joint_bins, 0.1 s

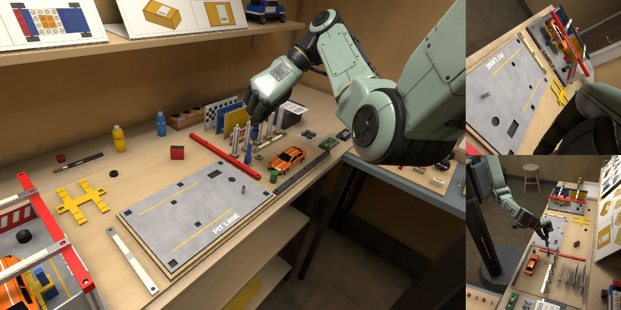R joints 89 17 90 43 -110 -123, 224 -469 977, 23 -31 -92, 76 65 -3, 0, tips 19 42 148, 22 66 150, 8 53 76, -14 51 67. Torso joints 801. Base. Camera 326 148 1292, -6 -82 -57, -100 2 8

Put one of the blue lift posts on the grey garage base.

123 120 137 129 130 135 0 128 128 128 128 128 128 128 128 128 128 128 128 128 128 128 128
